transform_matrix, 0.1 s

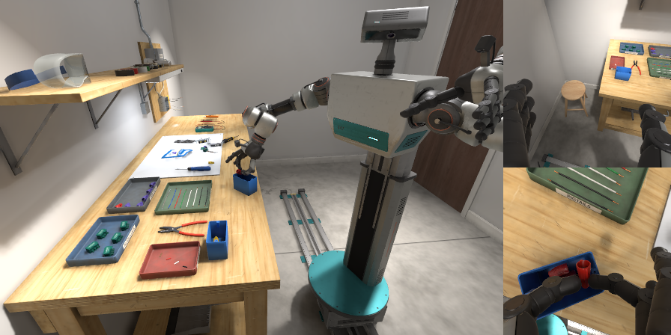R 538 -230 75, 48 -15 -87, 7 -98 20, 7, tips 0 -16 129, 23 83 143, 0 9 131, -23 83 143. L 353 365 414, 86 -12 -50, -19 -98 -9, 126, tips 0 76 145, 23 -74 147, 0 -74 147, -23 -74 147. Base. Camera 908 616 543, -40 -80 -44, -89 46 -2
right matrix: 0.875 0.073 0.478 0.538 0.161 -0.976 -0.146 -0.230 0.456 0.204 -0.866 0.075; gripper: 0.007; thumb: 0.000 -0.016 0.129; index: 0.023 0.083 0.143; middle: 0.000 0.009 0.131; ring: -0.023 0.083 0.143
left matrix: 0.475 -0.190 0.859 0.353 -0.172 -0.978 -0.121 0.365 0.863 -0.090 -0.497 0.414; gripper: 0.126; thumb: 0.000 0.076 0.145; index: 0.023 -0.074 0.147; middle: 0.000 -0.074 0.147; ring: -0.023 -0.074 0.147
base: 0.000 0.000 0.000

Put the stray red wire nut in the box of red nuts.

right matrix: 0.874 0.071 0.481 0.538 0.161 -0.976 -0.148 -0.230 0.459 0.207 -0.864 0.067; gripper: 0.000; thumb: 0.000 -0.012 0.127; index: 0.023 0.082 0.143; middle: 0.000 0.003 0.128; ring: -0.023 0.082 0.143
